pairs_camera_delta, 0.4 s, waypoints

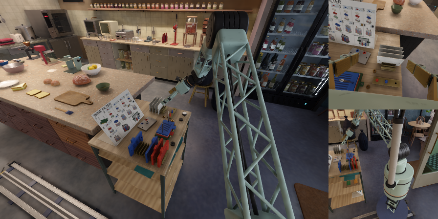R 13 -98 1185, -67 42 61, 36 -54 76, 176. Base. Head -16 37. Camera 1666, 0 -80 -60

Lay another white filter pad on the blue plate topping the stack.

position x=-14 y=+18 z=+74 rotation rx=+1.4 ry=+1.7 rz=+0.4 | head pan=+0.1 tilt=+0.0
